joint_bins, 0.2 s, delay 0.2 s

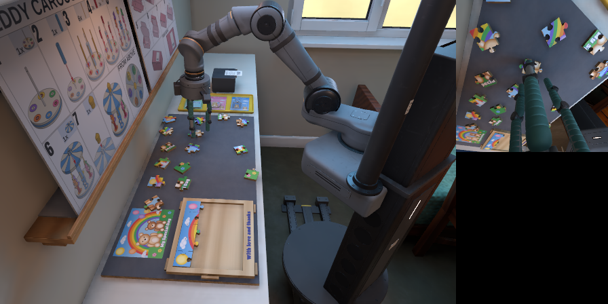R joints -21 -24 34 85 -18 71 -11, 493 353 47, -1 2 -100, 59 -81 -2, 59. Torso joints 581. Base. Camera -301 779 633, 64 -46 -61, -58 -82 1

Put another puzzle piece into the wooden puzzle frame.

134 136 139 109 126 139 102 118 128 128 128 128
